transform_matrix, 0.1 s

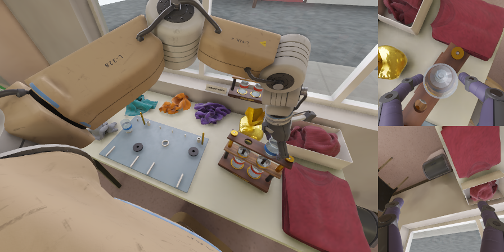R 460 -432 370, 40 -10 -91, 26 97 0, 126, tips 0 -74 146, 0 74 147. L 473 -27 225, 21 -27 -94, -78 -62 0, 60, tips 0 39 146, 0 -38 146. Base. Head 36 48. Camera 91 44 626, 54 39 -74, 59 -81 0
right matrix: -0.881 0.256 0.397 0.460 0.235 0.967 -0.102 -0.432 -0.410 0.004 -0.912 0.370; gripper: 0.126; thumb: 0.000 -0.074 0.146; index: 0.000 0.074 0.147
left matrix: 0.582 -0.784 0.215 0.473 -0.735 -0.620 -0.275 -0.027 0.349 0.002 -0.937 0.225; gripper: 0.060; thumb: 0.000 0.039 0.146; index: 0.000 -0.038 0.146
base: 0.000 0.000 0.000
head: 0.627 0.837

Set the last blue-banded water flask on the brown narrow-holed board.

right matrix: -0.881 0.256 0.397 0.460 0.235 0.967 -0.102 -0.432 -0.410 0.003 -0.912 0.370
left matrix: 0.582 -0.784 0.215 0.472 -0.735 -0.620 -0.275 -0.027 0.349 0.002 -0.937 0.242; gripper: 0.061
head: 0.626 0.837
